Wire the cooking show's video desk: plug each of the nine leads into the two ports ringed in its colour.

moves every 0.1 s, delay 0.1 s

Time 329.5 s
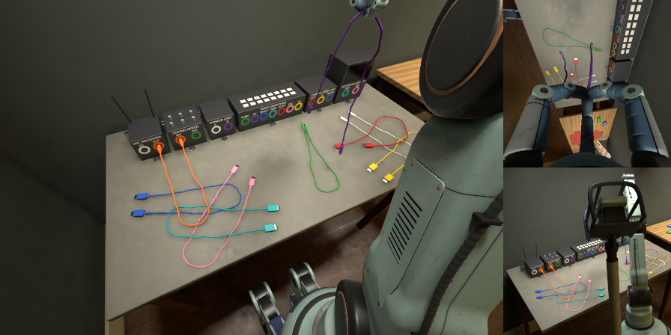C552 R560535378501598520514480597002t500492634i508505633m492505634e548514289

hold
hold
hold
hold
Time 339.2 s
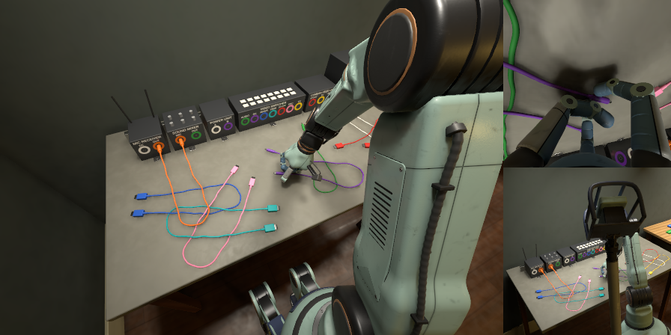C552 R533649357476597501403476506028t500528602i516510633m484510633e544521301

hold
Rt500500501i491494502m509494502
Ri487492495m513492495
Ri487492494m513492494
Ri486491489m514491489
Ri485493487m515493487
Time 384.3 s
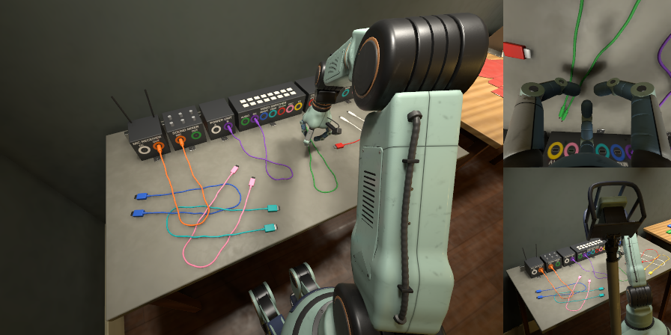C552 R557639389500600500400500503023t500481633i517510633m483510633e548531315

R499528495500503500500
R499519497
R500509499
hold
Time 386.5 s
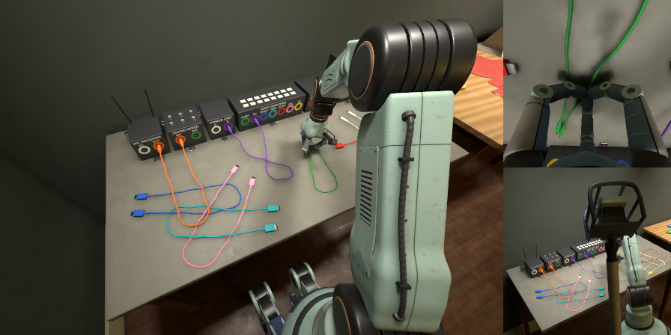C552 R557645387500600500400500507001t500491634i507505633m493504635e548533316

R500475500
R500470500
R500466500
R500463500
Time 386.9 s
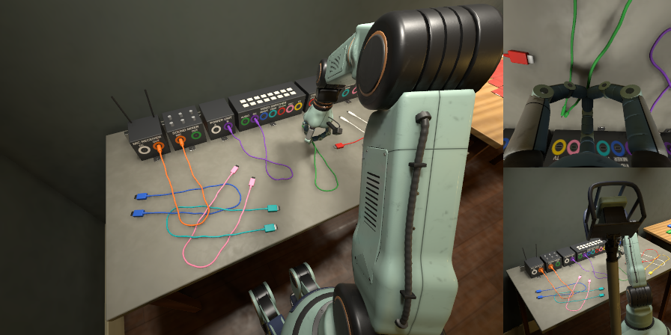C552 R556633387500600500400500507001t500491634i507504633m493505635e548529312

R500461499
R500461500
R499462501
R495466504500499500500
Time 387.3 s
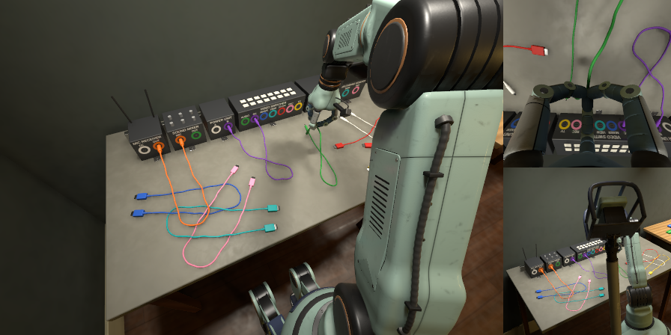C552 R556616387500600500400500507001t500491634i507504633m493505635e548524306

R491470507500497500500
R486477510499495500500
R483483513499494500500
R481489514500494500500
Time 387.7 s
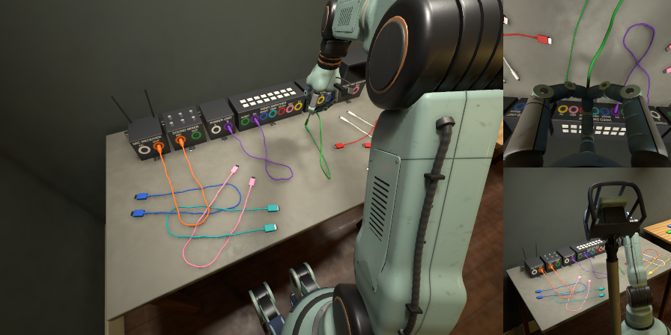C552 R552604391500600499400500501001t500491634i507504633m493505635e547523305

R482493514500494500500
R482501513500494500500
R484509512501494500500
R485513506500495500500
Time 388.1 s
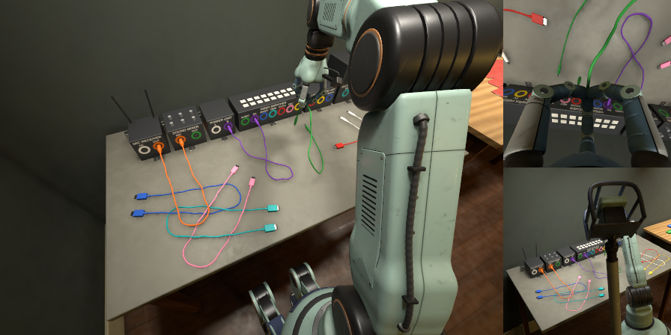C552 R544602397501600499400501492001t500492634i507504633m493505635e545527310

R487513501500495501500
R490517493501496501500
R495522486501497500500
R499527480
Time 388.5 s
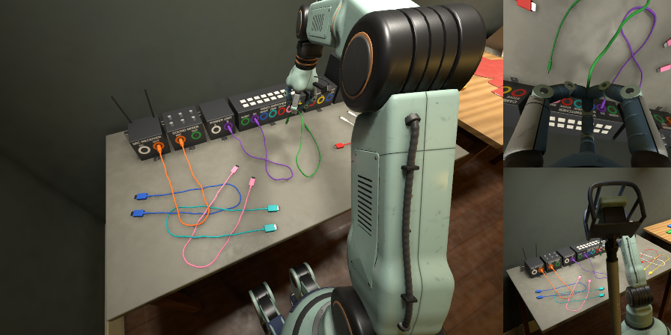C552 R539610396500600500401500485001t500492634i507504633m493505635e543528311

R502530476
R505531470
R506531466
R506531465
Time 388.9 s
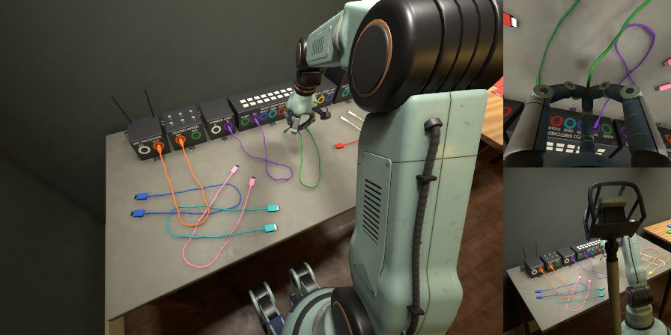C552 R540623384500600500401500485001t500492634i507504633m493505635e542524305

R505533466
R505531470499500500500
R504527475
R503523480
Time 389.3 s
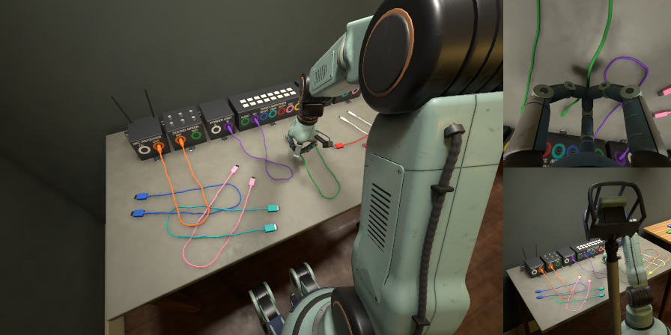C552 R542637370500600500401500485001t500492634i507504633m493505635e543521300

R503520482
R502518485
R502515489
R501509494
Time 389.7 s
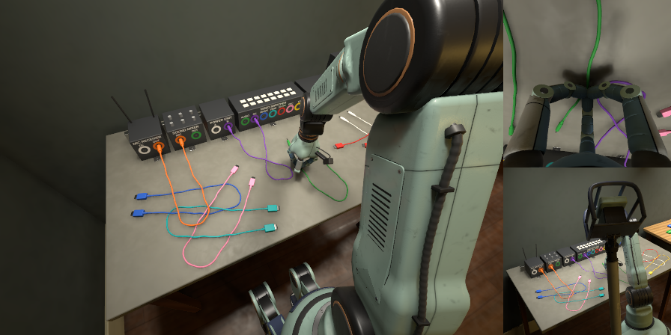C552 R543645363500600500401500485001t500492634i507504633m493505635e543521300

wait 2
R500500500
Rt500508494m510494492
R500501500t500504495i495497495m505496494
Rt500496498i503502498m497501497
R500499500t500490498i509505499m491505498
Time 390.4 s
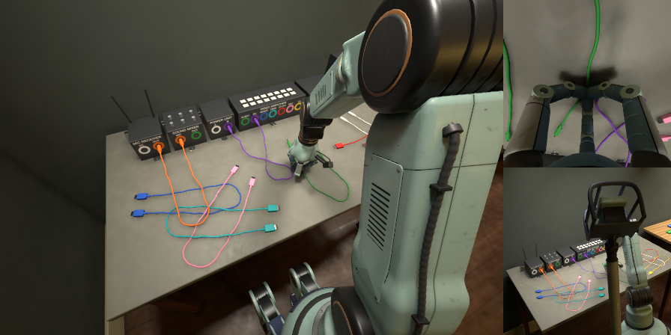C552 R544647362500600499401500485001t500491634i507504633m493504634e543521301

R500495500t500489499i510506500m490506499
R500487500t500492500
R500478500t500497500m496502500
R500471501500504501500
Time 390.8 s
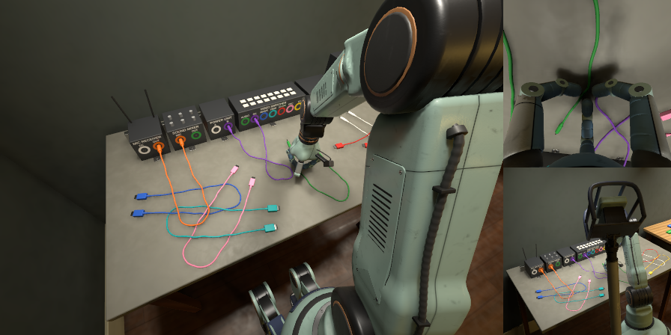C552 R544644362500600500401500485020t500481632i515509632m485509632e543520299

R500469504500510502500
R501478508500518503500
R501489512500526504500
R500494515500532505500
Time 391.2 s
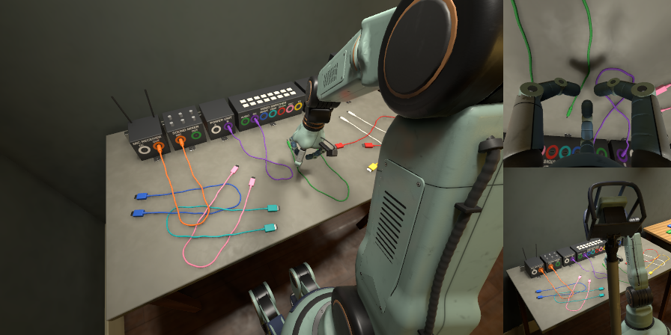C552 R544632364498600500400498500023t500480632i517510632m483510632e543517294

R500494516501536506500
R500494515503537506500
R501494515504537505500
R501493515504537505500
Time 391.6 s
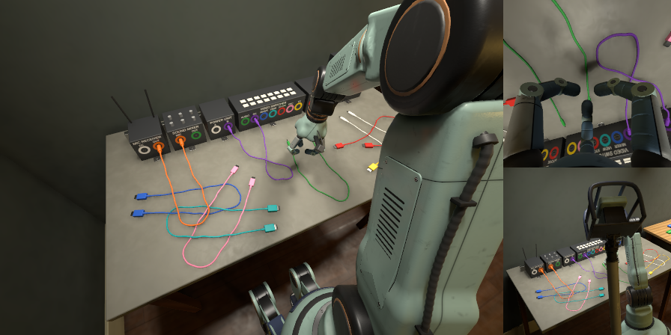C552 R543630370491599505414489550023t500480632i517510632m483510632e545517295

R500494516505537505500
R500495516505536503500
R499499517505533502500
R499511524504525502500
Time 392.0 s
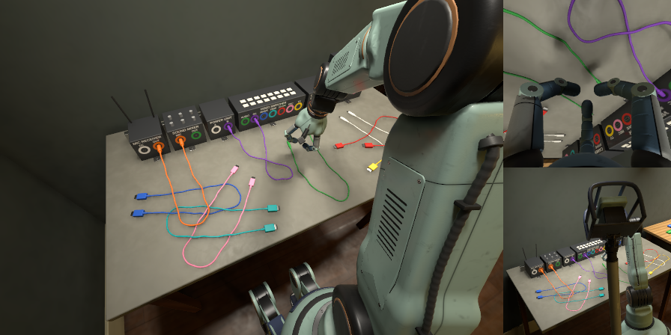C552 R544627378491598517454481587023t500480632i517510632m483510632e544517294

R500523530503517501500
R500523525502508501500
R500515515501502500500
R500507507
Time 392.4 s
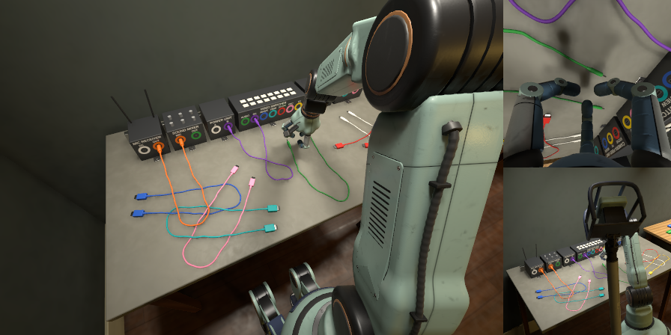C553 R544634388495597523480477595023t500480632i517510632m483510632e544522302

R500502502
hold
hold
hold
Rt500505504
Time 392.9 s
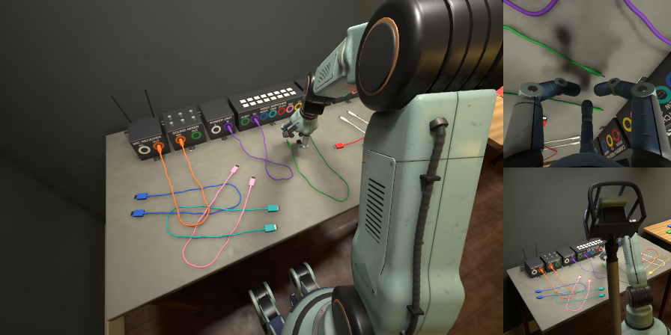C552 R544636390496597523480476595023t500480632i517510632m483510632e544524305

Rt500514505
Rt500520497
Rt500526483
Rt500526480
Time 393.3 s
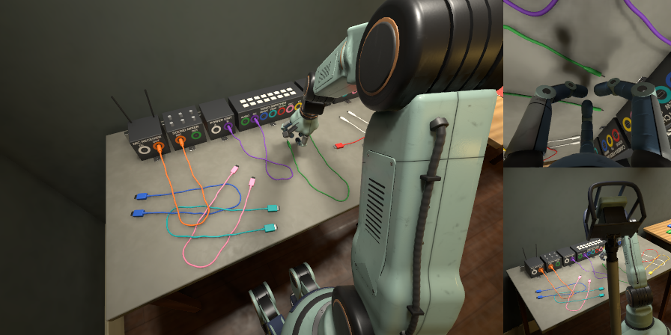C552 R544636390496597523480476595012t500496634i517510632m483510632e544524305

Rt500523478
Rt500519479
Rt500512485
hold
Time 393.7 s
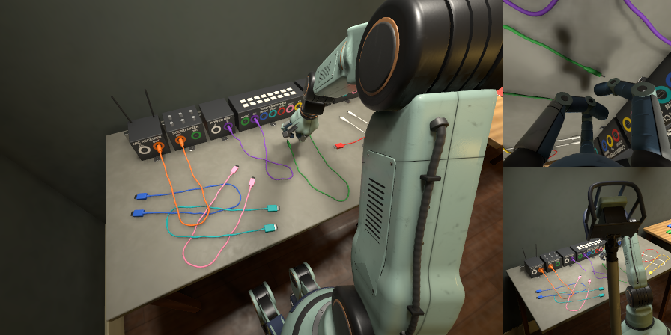C552 R544636390496597523480476595026t500524607i517510632m483510632e544524305

Rt500502498
hold
hold
R497506498
R494512497500501501500
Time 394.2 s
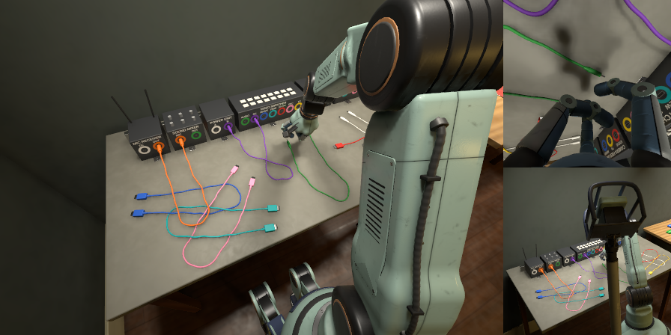C552 R544636390496597523480476595029t500528602i517510632m483510632e544524305

R492520495
R491525494500502500500
R493523495
R497518498t500500499
